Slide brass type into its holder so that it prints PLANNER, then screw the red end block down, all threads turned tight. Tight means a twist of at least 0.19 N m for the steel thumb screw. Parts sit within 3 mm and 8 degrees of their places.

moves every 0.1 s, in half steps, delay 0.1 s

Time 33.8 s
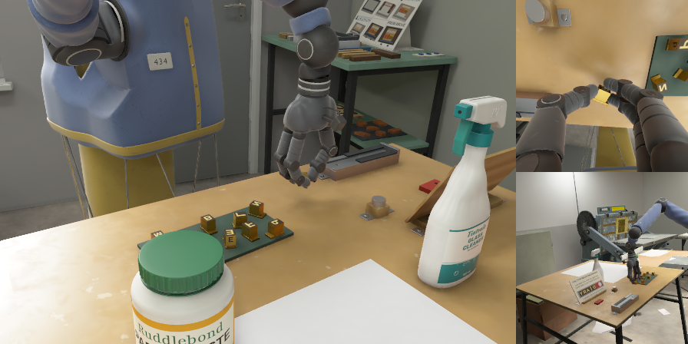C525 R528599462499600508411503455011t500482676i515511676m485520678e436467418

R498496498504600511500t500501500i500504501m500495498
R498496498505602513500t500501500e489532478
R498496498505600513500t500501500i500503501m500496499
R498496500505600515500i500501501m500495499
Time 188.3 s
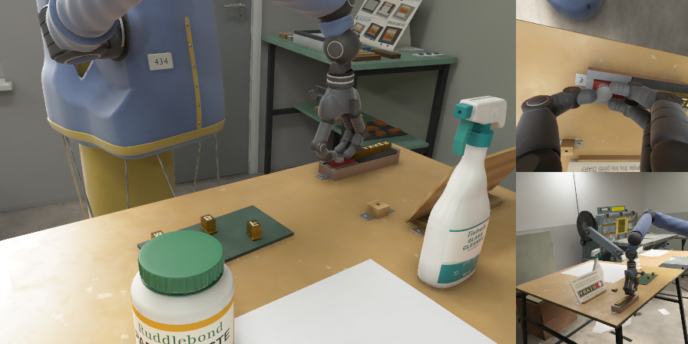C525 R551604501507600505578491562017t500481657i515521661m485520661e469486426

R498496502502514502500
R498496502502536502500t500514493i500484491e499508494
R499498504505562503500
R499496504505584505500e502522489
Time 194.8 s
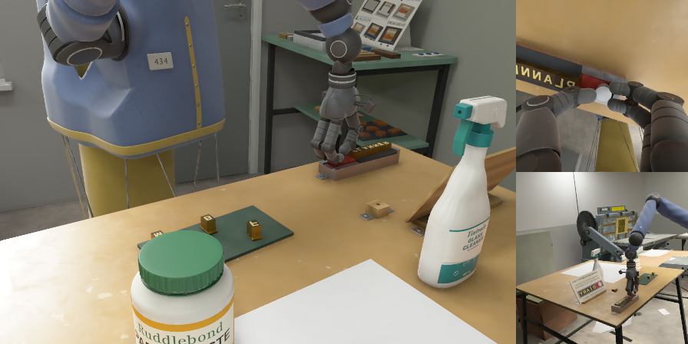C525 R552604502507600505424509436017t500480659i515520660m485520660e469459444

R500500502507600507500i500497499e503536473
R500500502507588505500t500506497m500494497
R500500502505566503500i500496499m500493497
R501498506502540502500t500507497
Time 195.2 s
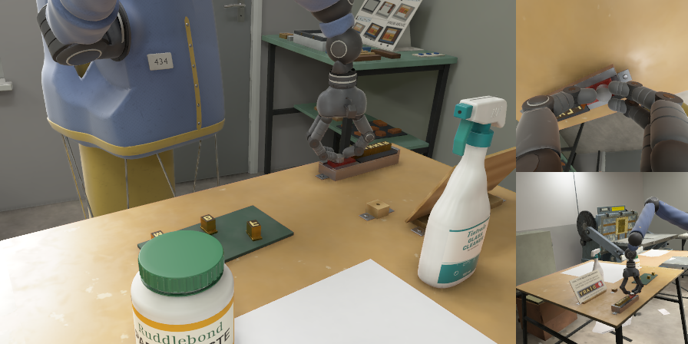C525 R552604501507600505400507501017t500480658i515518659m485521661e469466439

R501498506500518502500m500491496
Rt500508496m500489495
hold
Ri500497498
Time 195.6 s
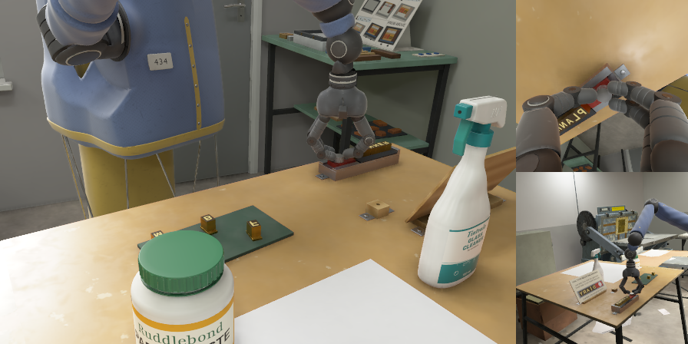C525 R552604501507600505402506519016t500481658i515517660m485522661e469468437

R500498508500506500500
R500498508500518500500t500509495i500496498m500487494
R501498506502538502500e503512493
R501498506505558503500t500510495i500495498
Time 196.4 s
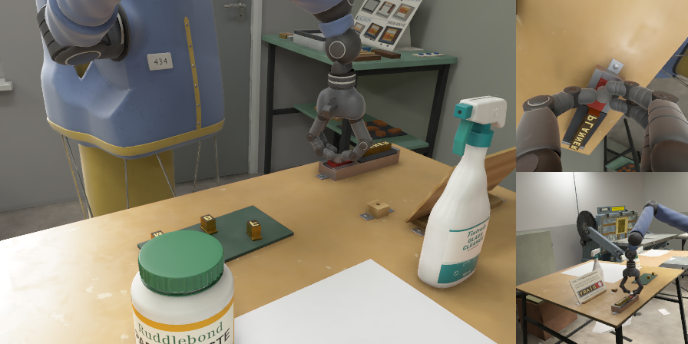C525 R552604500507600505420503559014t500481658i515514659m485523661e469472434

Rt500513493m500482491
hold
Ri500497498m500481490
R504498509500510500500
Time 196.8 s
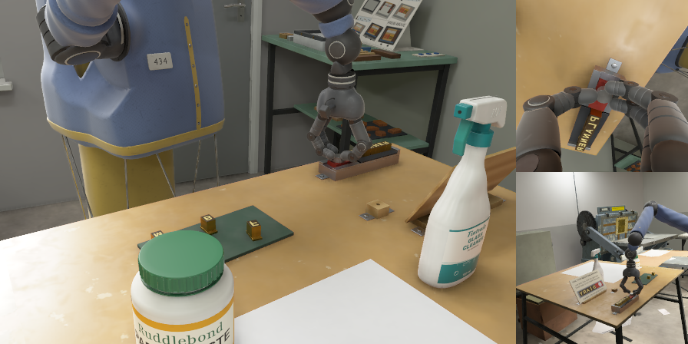C525 R552604500507600505423502563014t500482658i515513659m485523662e469471434

R504498509500526502500t500514492m500480489
R504498509503536504500
R504498509502540502500t500515491i500496497m500479488
R504498509502534502500
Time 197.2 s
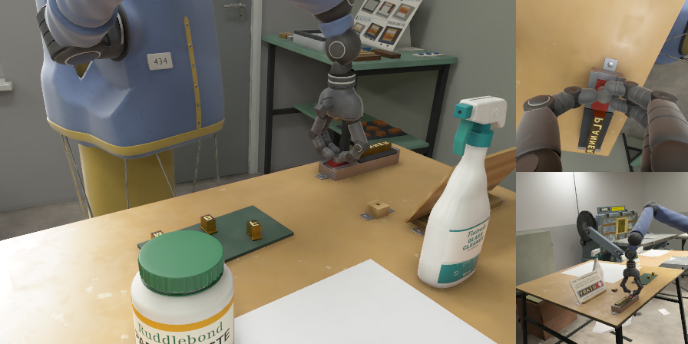C525 R551604500507600505436501577013t500482658i515513659m485523662e469473433

hold
Rt500516491m500477488
R506496509500502500500
Rt500517490i500497498m500476487
R506498509500510500500
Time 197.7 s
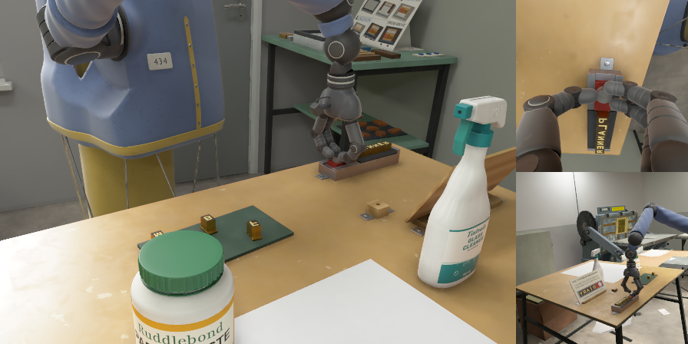C525 R551604500507600505445500583013t500482658i515512659m485523662e469475432

R506498509502526502500e504506499
R505498507502538502500t500518489m500475486
R505498507502542502500
R505498507502534502500
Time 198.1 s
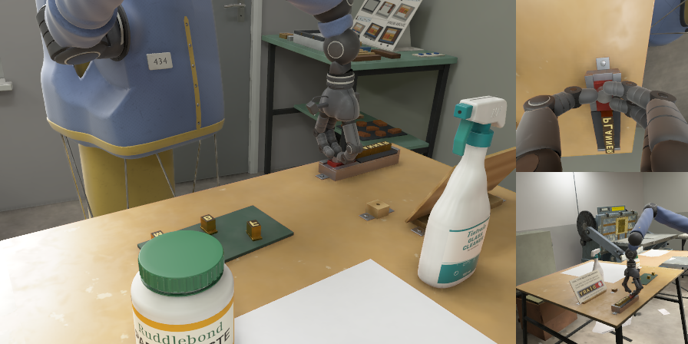C525 R551604500507600505462498592012t500482658i515510657m485523662e469475432

Ri500500501m500475485
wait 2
Rt500509495m500486493
Rt500500499i500500499m500499500
Rt500498500i500502500m500502500
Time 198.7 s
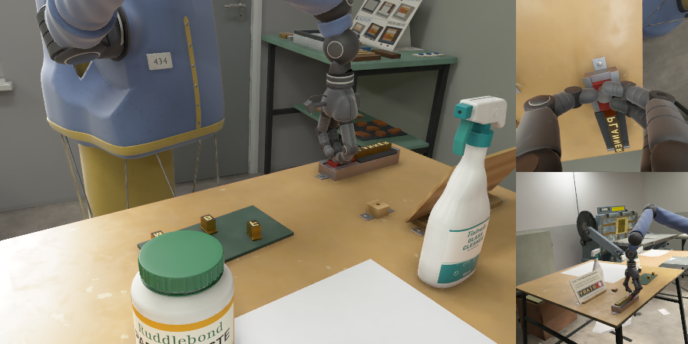C525 R551604500507600505471497596011t500482658i515509657m485523662e469477431

Rt500497500i500504500m500503500
Rt500496500i500505500m500505500
Rt500491502i500515502m500508500
Rt500490501i500520504m500508499
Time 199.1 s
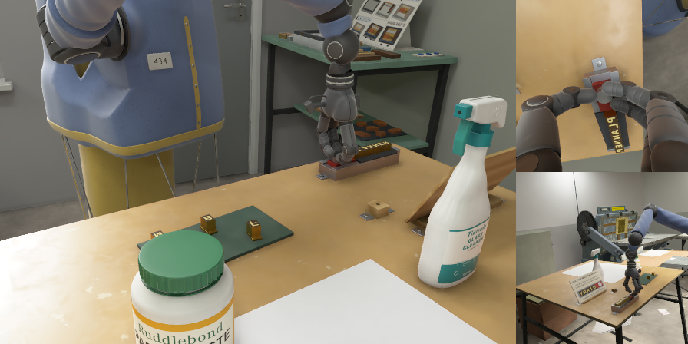C525 R551605500507600505472497596015t500480658i515509656m485526662e469477431

Ri500524505m500503499
Rt500496499i500525505m500498498
Ri500509502
Ri500498500
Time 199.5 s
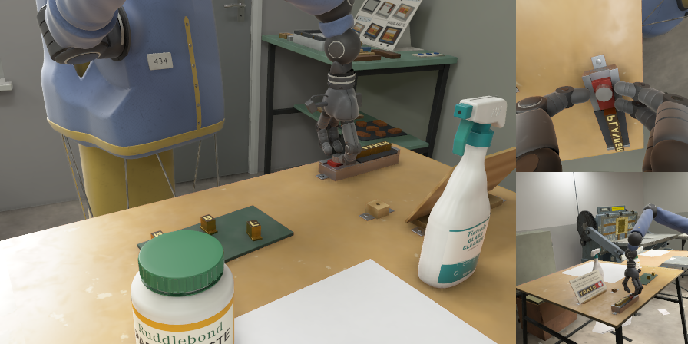C525 R552604501508600505472497596039t500470659i515531660m485531661e469477431

Ri500494500
R498496502i500495500m500499500
R500492502
R500478502
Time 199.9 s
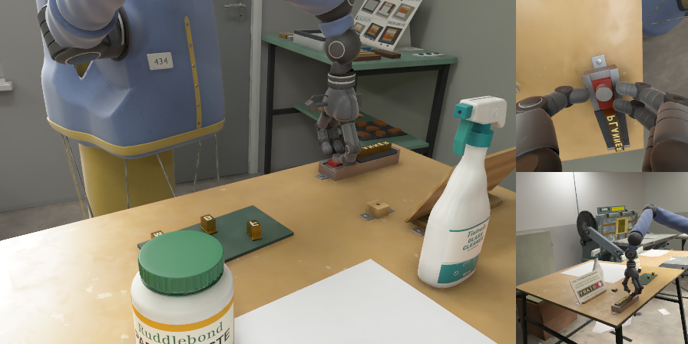C525 R552604501508600505472497596037t500470658i515530660m485529660e469477431

R498458502
R493442505498500498500e477464507
R485436507497500494500e468458504
R473430509494500489500e455454499
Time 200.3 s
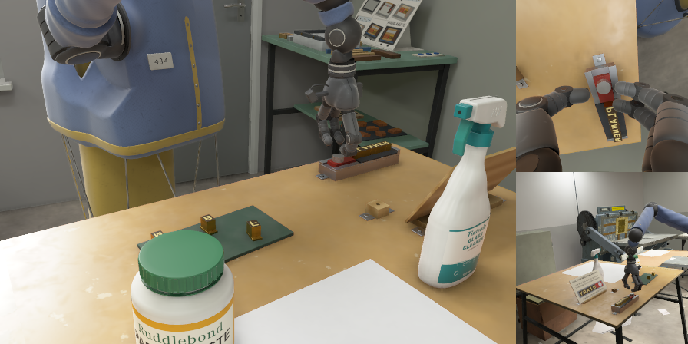C525 R551597501508600505472498596036t500470658i515529660m485529660e466472432

R459428510491502483500e444450495
R453428511490502482500e438450496
R457434510491500483500e445456499
R469450508494500489500e457468498
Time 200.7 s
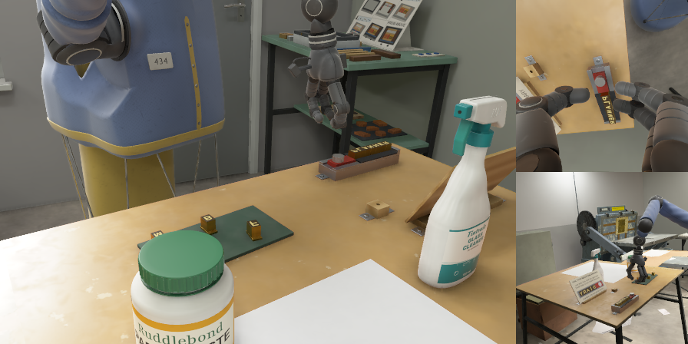C525 R544582502519598499473507596036t500470658i515529660m485529660e454461432

R483470505497500494500
R493486504
R497494505500500500500
R499498504
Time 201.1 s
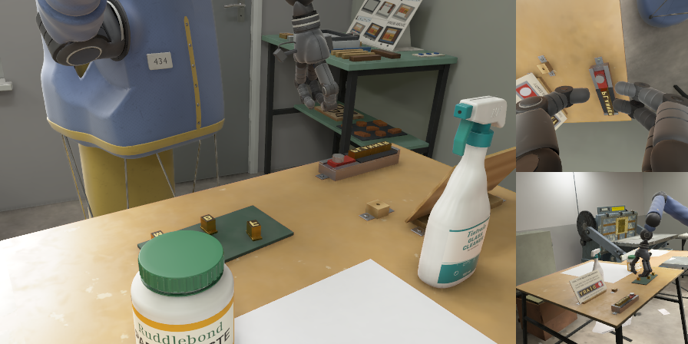C525 R539574503525597495474511596036t500470658i515529660m485529660e448456432

hold
hold
hold
hold
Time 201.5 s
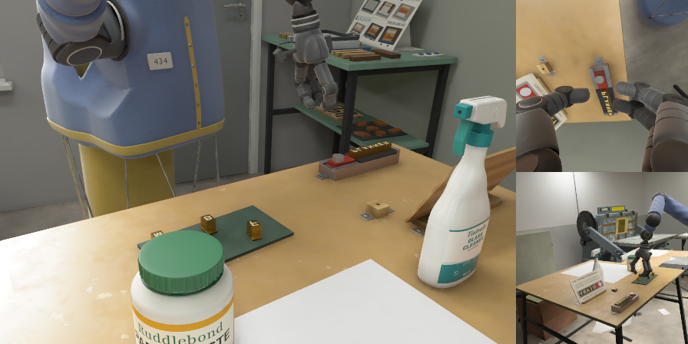C525 R539574503525597496474511596036t500470658i515529660m485529660e448456432

hold
hold
hold
hold
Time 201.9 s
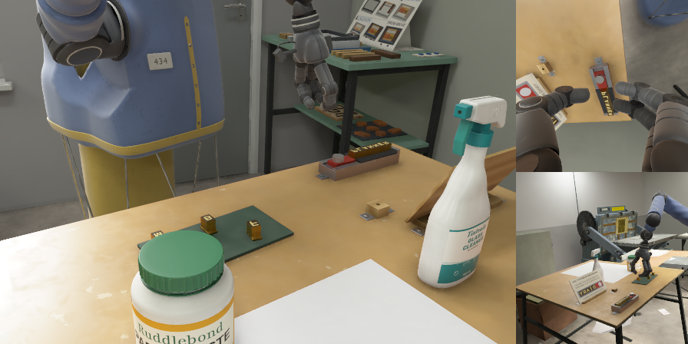C525 R539574503525597496474511596036t500470658i515529660m485529660e448456432

done
